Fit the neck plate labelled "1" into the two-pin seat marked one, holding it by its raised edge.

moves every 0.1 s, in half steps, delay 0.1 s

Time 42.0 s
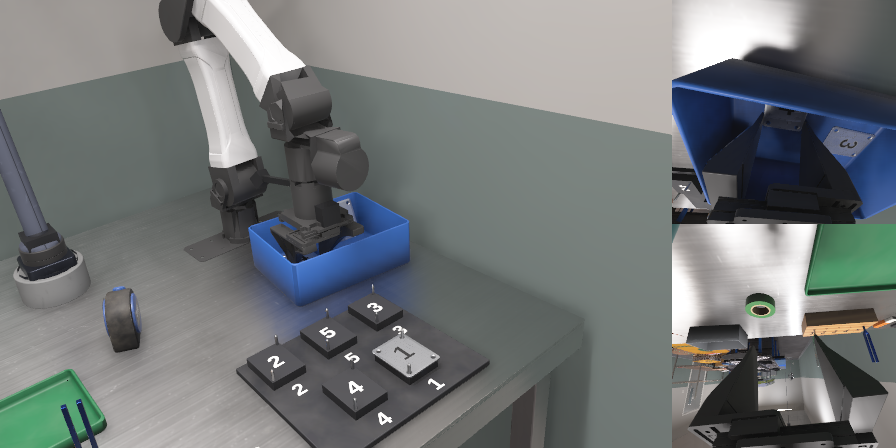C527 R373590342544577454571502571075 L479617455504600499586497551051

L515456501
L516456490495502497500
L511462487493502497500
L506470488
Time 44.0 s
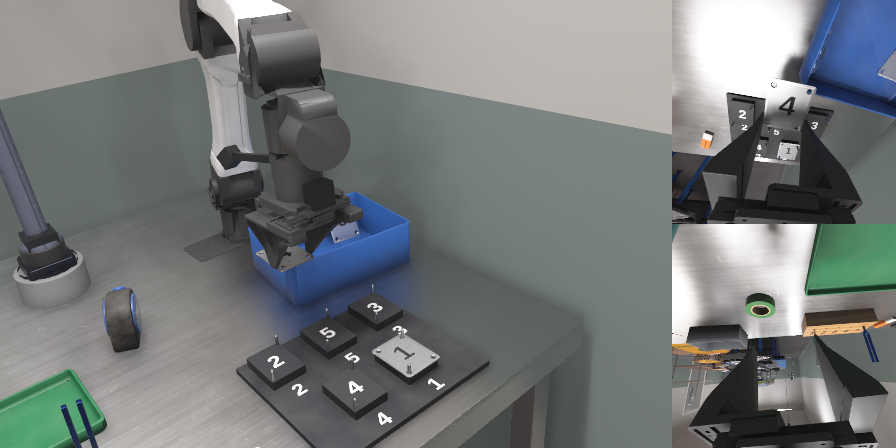C527 R373590342544577454571502571075 L477594414505600498582497557051

L488548363502492498500
L491554385500494498500
L493554415502496498500
L493548440
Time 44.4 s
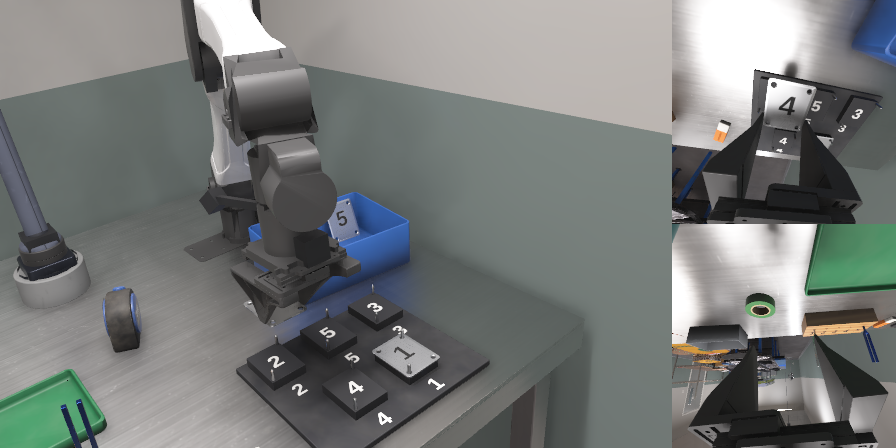C527 R373590342544577454571502571075 L475600395506600498581497558051

L498538453499498496500
L501526459495498495500
L504516464
hold
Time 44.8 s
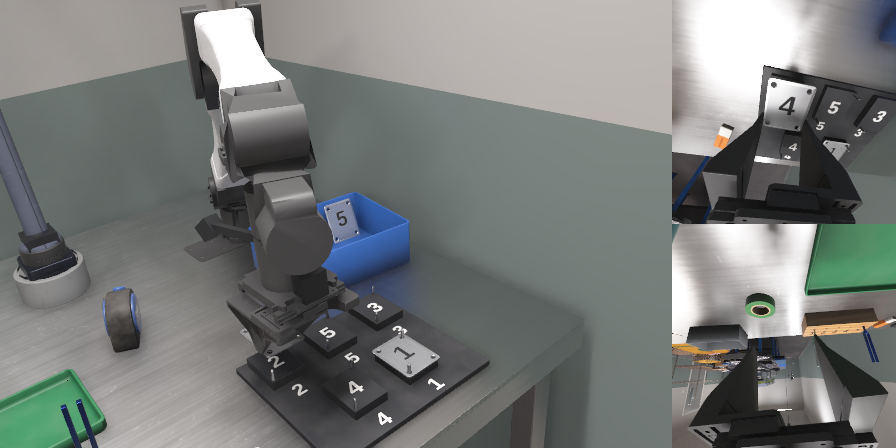C527 R373590342544577454571502571075 L474605390505600499581496558051

hold
L504506481
L503508485
L501516487499500496500
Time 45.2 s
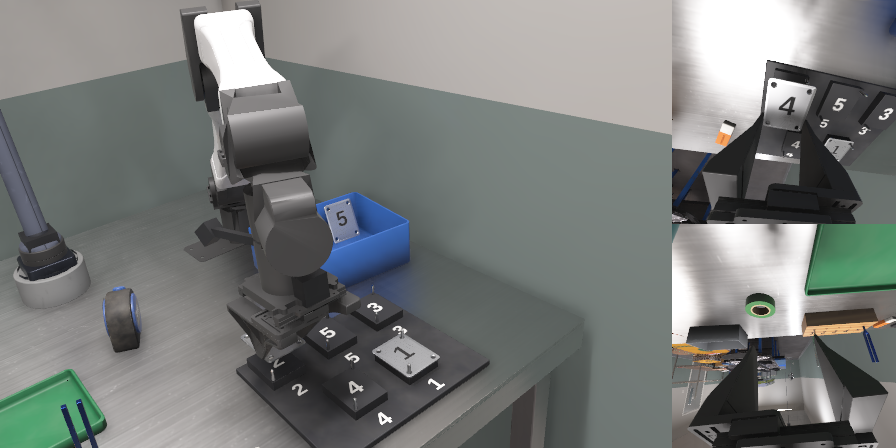C527 R373590342544577454571502571075 L475605389506600497581497559051

L501524485499502496500
L501528487501502496500
L502530489
L501530494505502497500
L500526498506502499500
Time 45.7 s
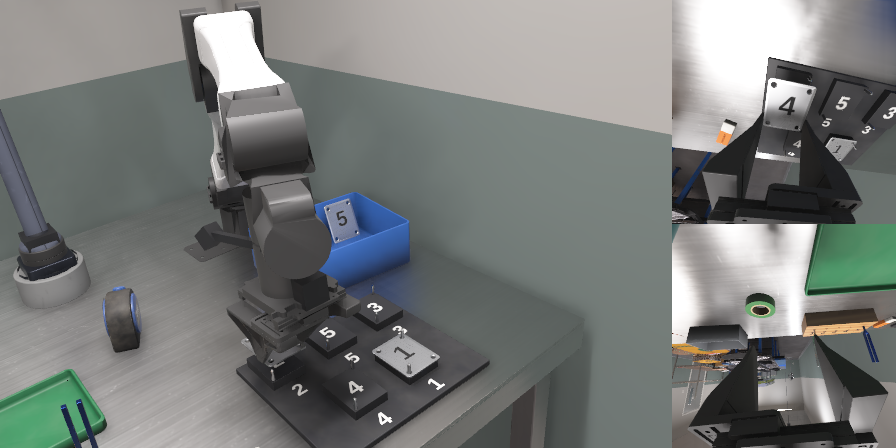C527 R373590342544577454571502571075 L475606388507600496581497558051

hold
hold
hold
hold
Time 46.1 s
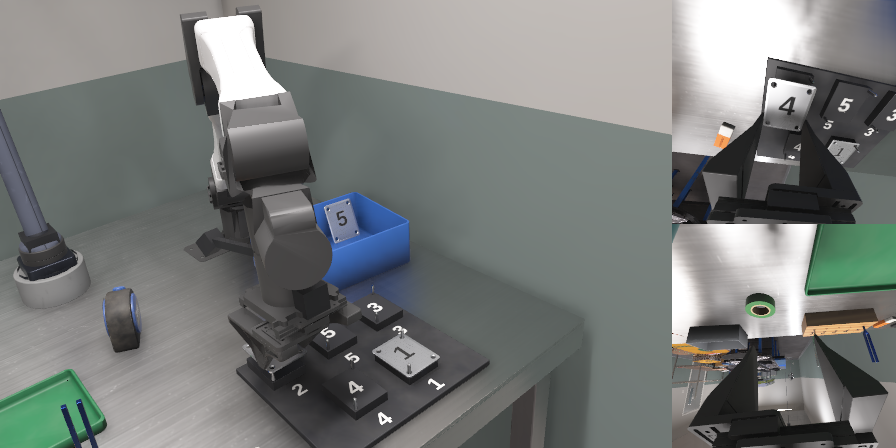C527 R373590342544577454571502571075 L475608387507600497581496558051

L496512509506500501500
L493510516511500504500
L494498518509500502500
L494486518505500503500
L495484513502500502500
L495484507
hold
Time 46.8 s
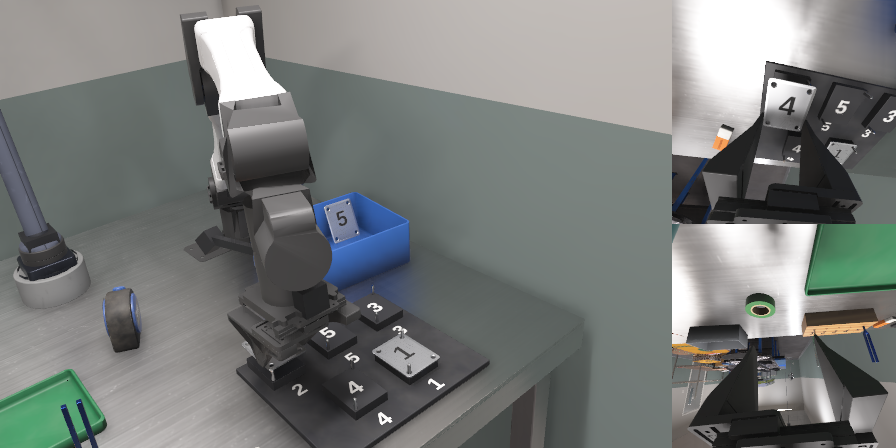C527 R373590342544577454571502571075 L475608389506600499581496558051

L497486503
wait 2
L498504498500500500500
L500518498502500502500
L500524498504500501500
L498530500507500503500
L497538503509500502500
L496542501
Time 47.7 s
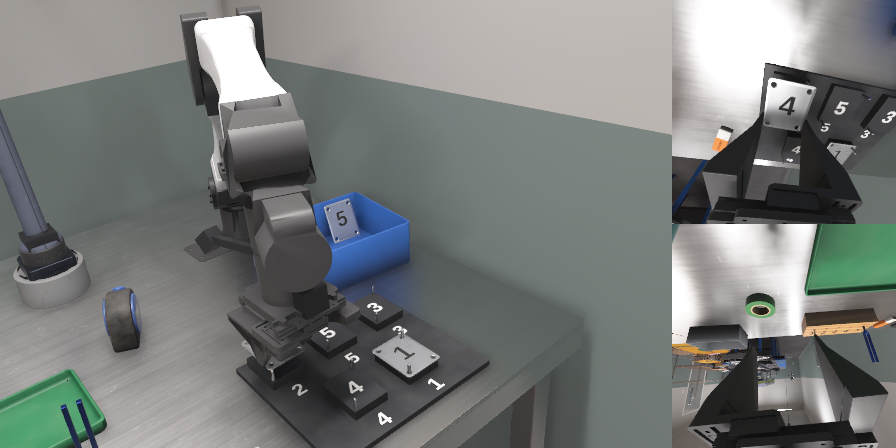C527 R373590342544577454571502571075 L475608389506600500581495558051

L496536491496502501500
L498528480484502500500
L499524486
L500514492485502499500
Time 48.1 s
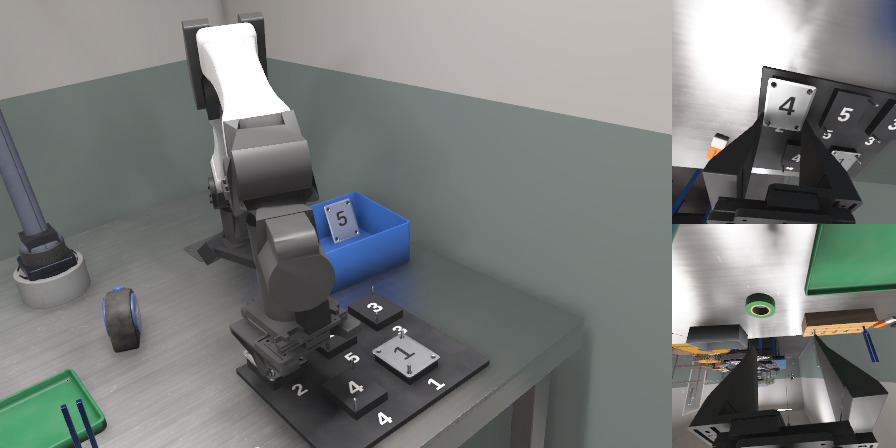C527 R373590342544577454571502571075 L474613389505600501581495558051

L501502494
hold
L499502494492502502500
hold
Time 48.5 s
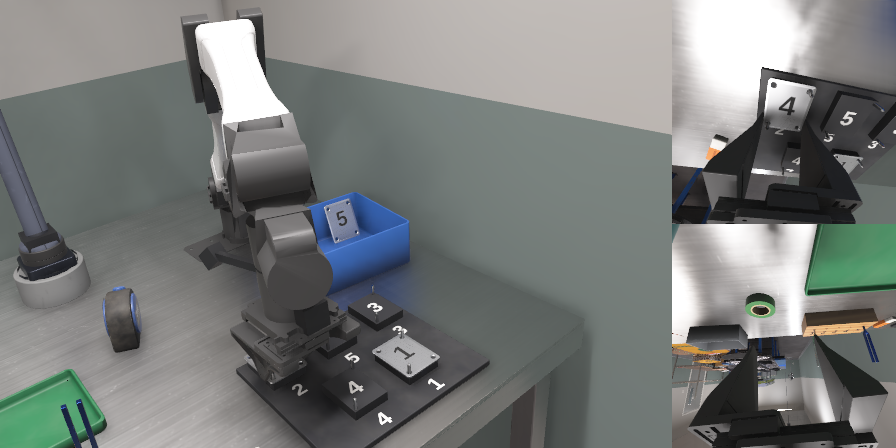C527 R373590342544577454571502571075 L475613389506600498581496558051

hold
L498500492496502501500
L498500492498500500510
hold
L498500492
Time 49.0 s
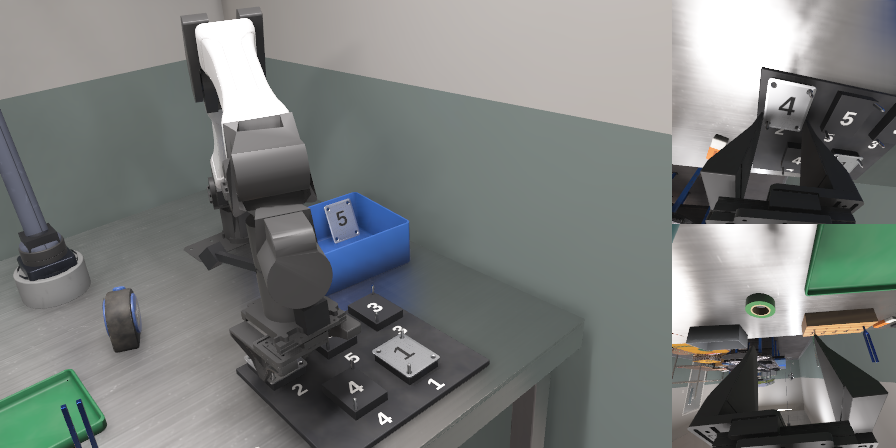C527 R373590342544577454571502571075 L475613389506600498581496558060

hold
L501500487496500499506
L515498466484498491500
L526492441469496482500
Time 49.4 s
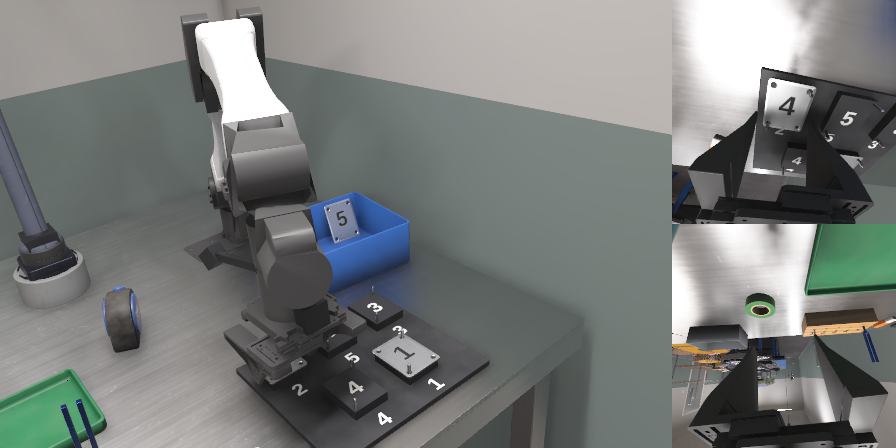C527 R373590342544577454571502571075 L474613389506600498581496558067

L525470431450494468500
L518446434433490458500
L509436465427490449500
L502434489422490444500
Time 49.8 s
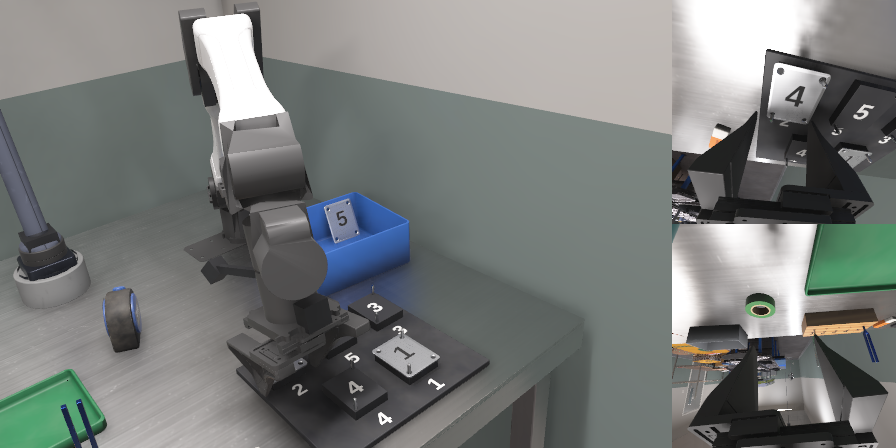C527 R373590342544577454571502571075 L476614385515598485580497560067

L496442501422492444500
L492462512429492448500
L490484519441494458500
L487492517454496467500
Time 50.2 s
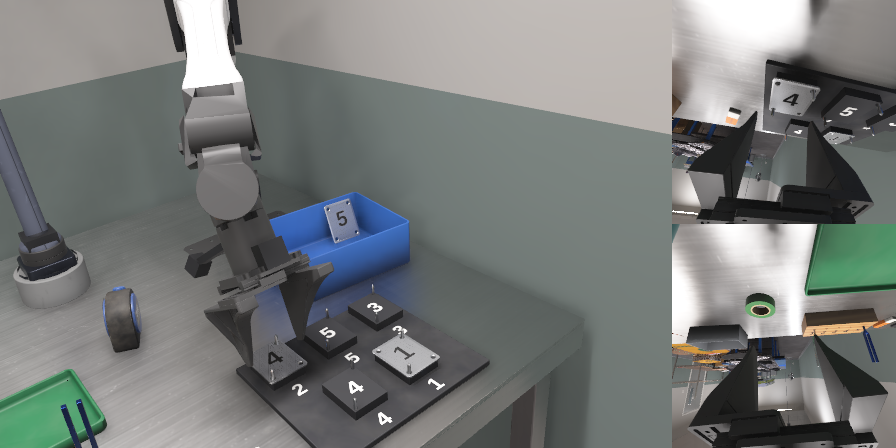C527 R373590342544577454571502571075 L473608390534585460579497561067

L489494513464498475500
L492492508474498483500
L494490501
L498492498
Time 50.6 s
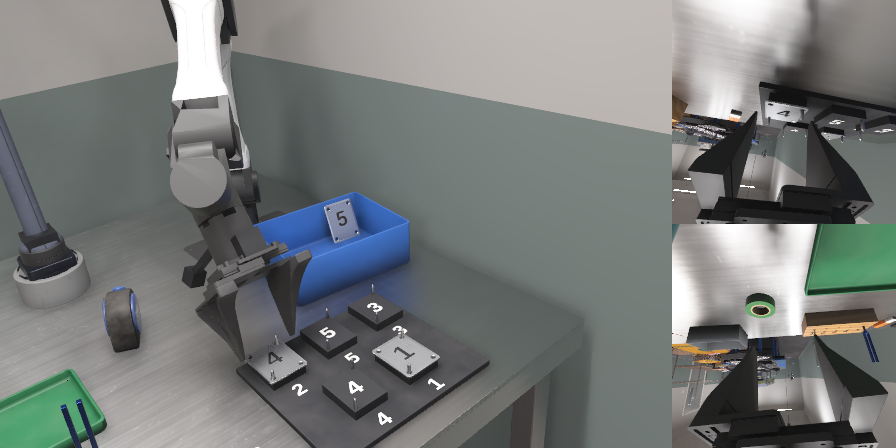C527 R373590342544577454571502571075 L470610395541576450580496560067

L499492496
hold
hold
L499490496493498497500
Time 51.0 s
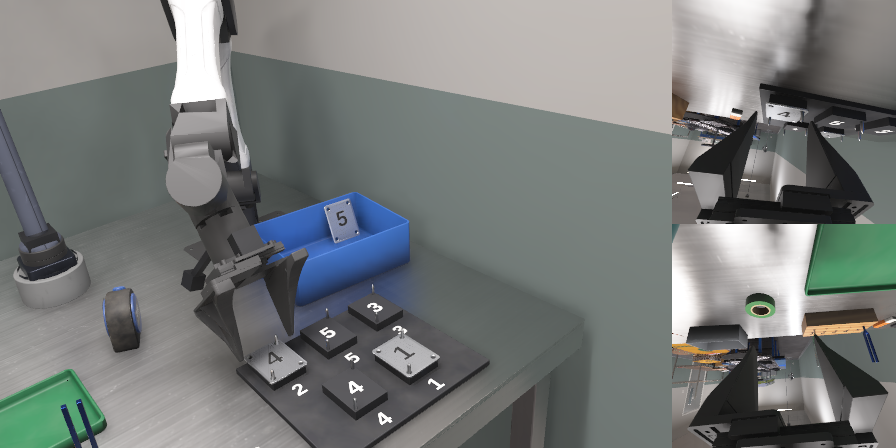C527 R373590342544577454571502571075 L470610395543574448580496561067

L499492496493498497497
L503504493495498497500
L506518492497496497496
L507526494
L506532499502496498500
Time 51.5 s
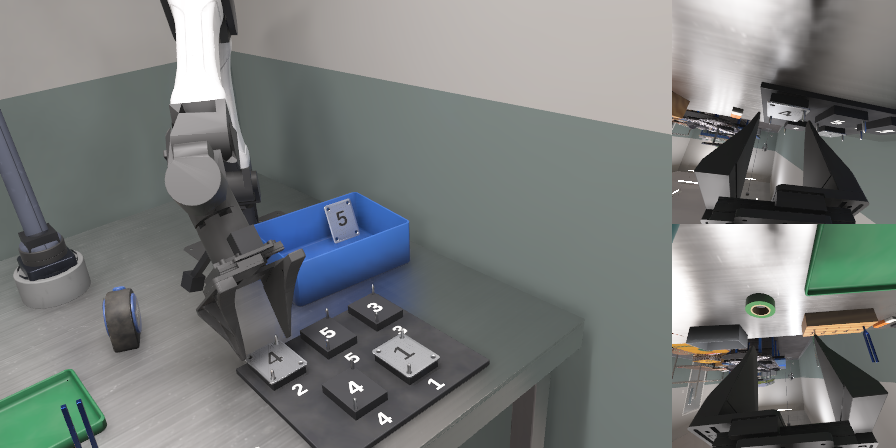C527 R373590342544577454571502571075 L470610394543574448579497561060

L507536505
L510532508504494499500
L510524508
hold
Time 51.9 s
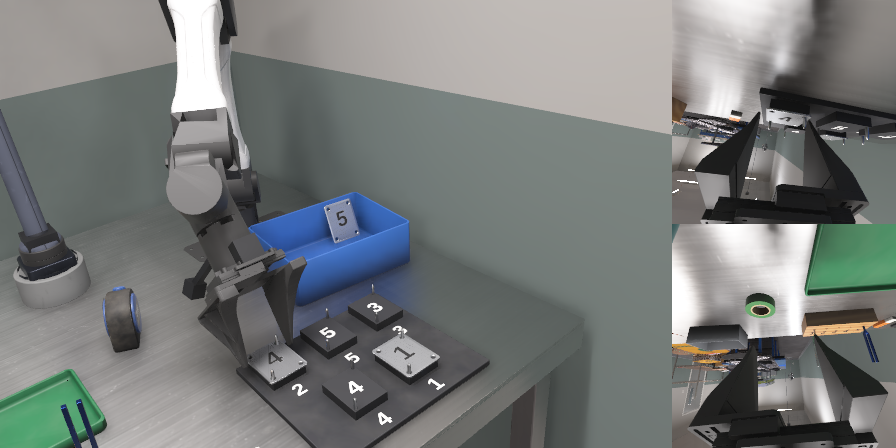C527 R373590342544577454571502571075 L470612394543573448579496561060

hold
L502504500500498500481
L499498496498500500500
L497496495
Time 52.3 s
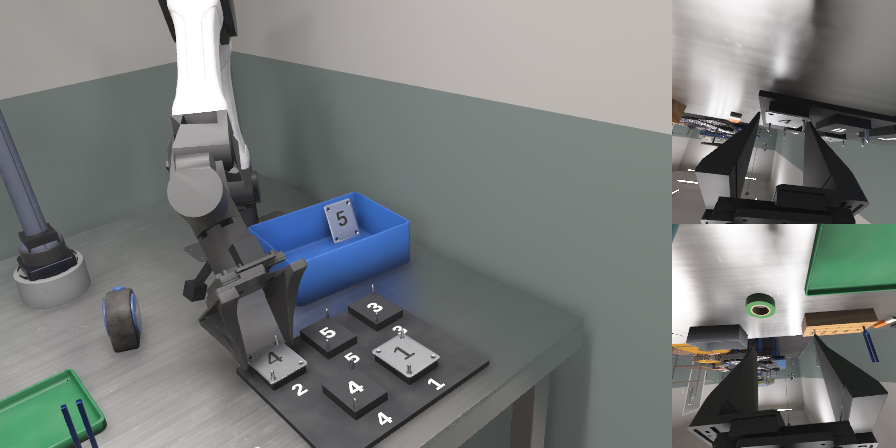C527 R373590342544577454571502571075 L471613394544573448579496561053

L497494495
L499482496498498500500
L504470499
L504462501500496500500
L504456501
L502448500
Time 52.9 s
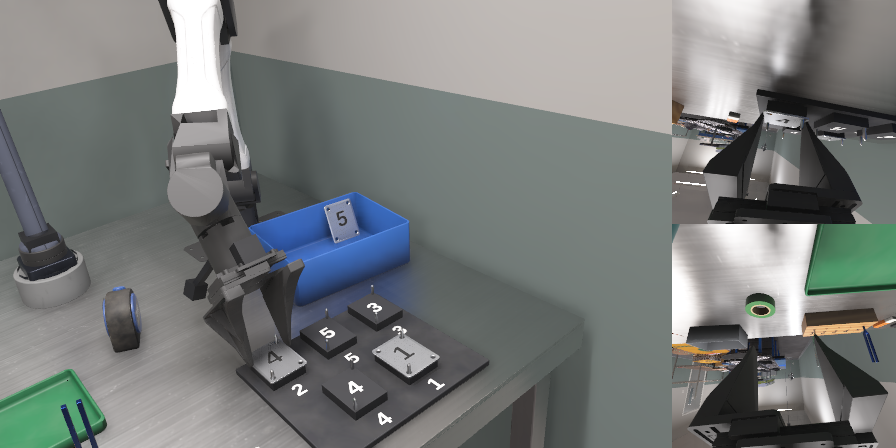C527 R373590342544577454571502571075 L471612394544574449579495562050

L502446500
L501444496494498499500
L502444491492498500500
L503450487
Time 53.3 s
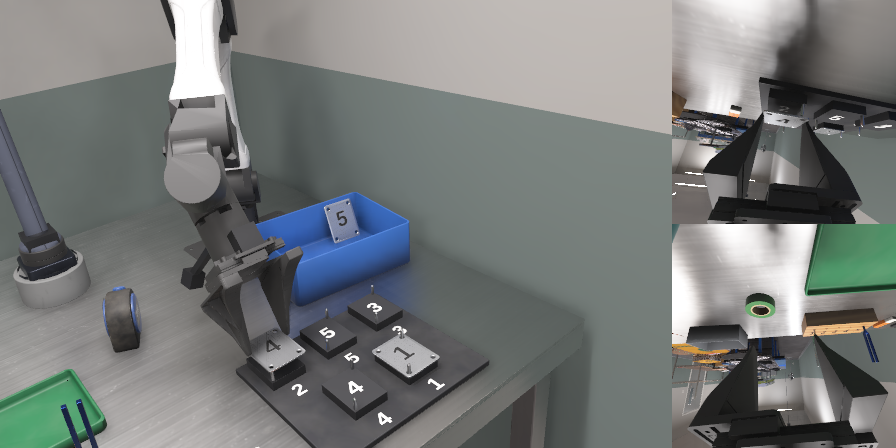C527 R373590342544577454571502571075 L471608394544574450579495562050

L503458487
hold
hold
L488482527519502512500
